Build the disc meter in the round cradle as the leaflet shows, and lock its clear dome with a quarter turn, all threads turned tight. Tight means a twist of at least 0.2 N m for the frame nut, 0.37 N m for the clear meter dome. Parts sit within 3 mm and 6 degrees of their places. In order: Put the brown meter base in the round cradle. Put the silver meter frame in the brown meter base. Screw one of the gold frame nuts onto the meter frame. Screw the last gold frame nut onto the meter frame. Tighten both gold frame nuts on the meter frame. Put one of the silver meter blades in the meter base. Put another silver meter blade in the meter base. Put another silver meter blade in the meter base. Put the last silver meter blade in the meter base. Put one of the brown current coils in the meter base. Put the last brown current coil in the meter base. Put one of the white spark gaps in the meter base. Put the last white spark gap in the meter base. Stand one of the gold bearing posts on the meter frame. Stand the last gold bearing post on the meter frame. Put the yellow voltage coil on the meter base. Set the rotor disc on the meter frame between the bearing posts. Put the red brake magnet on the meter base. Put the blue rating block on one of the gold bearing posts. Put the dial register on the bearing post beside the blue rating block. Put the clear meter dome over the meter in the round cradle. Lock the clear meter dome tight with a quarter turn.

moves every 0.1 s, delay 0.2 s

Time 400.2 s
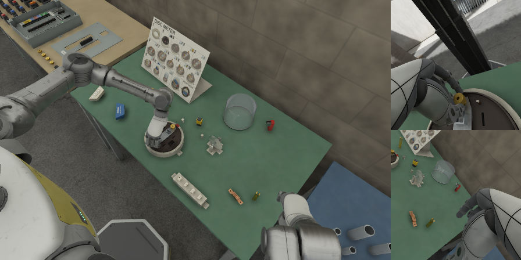C558 R564682295499600500523500597054t511502634i516599635m507547580r489543571e525609192 L455745393497600494534506594006t517460631i527424636m505451627r489437629e391659421

L498497499t497518504i499503500m502468511r500497501
L498494500t497519504m502479505r500497500
L498491501501497499500t497518503i500502500m501500501r500498500
L496489501501492498500t497517502i500502500m500509499
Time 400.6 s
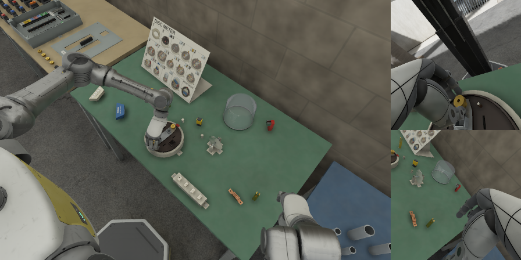C558 R564682295500600500523500597054t511502634i516599635m507547580r489543571e525609192 L455745392497600494534507594026t516465633i525426635m507421636r489429631e391659421

L496490502501487498500i500502500m499510498
L497492503501482499500t498514501m499505499
L497495503501480500500e482494505
L497497503500479499500m500501500e481496504
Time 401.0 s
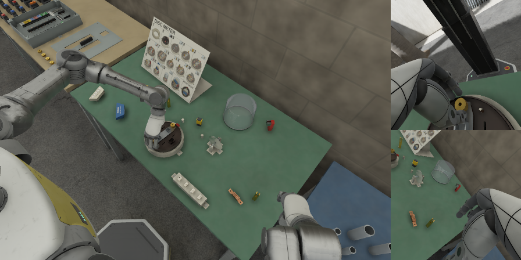C558 R565682295499600500523500597054t511502634i516599635m507547580r489543571e525610192 L454741391499600494522506597027t515471634i525428635m507427635r489428631e386657423

L498499501500479499500t500499500
L499500500500480499500t502490499
L499499499500481499500t502489499
L498499500500482500500t501492499
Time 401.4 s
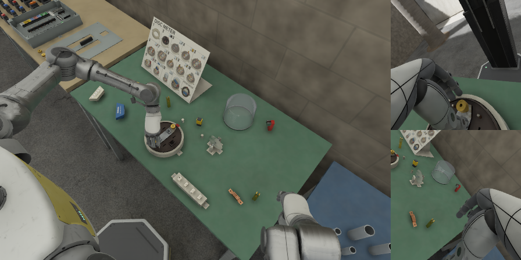C558 R564682295500600500523500597054t511502634i516599635m507547580r489543571e525609192 L454741392500600494492506600036t513481635i525428635m506428635r489428631e378655424

L498499500500485500500e488496502
L499499500500488499500
L499499500500492499500
hold
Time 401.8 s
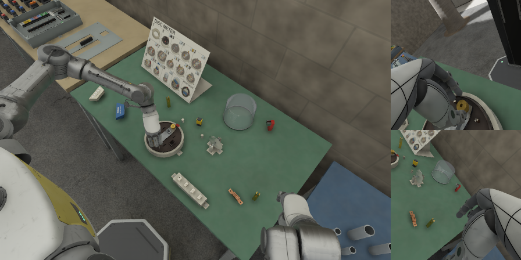C558 R564682295499600500523500597054t511502634i516599635m507547580r489543571e525609192 L454741392502600495468505595027t515471634i525428635m506428635r489428631e371654425

hold
L500501500
L500503500499500500500
L500503499
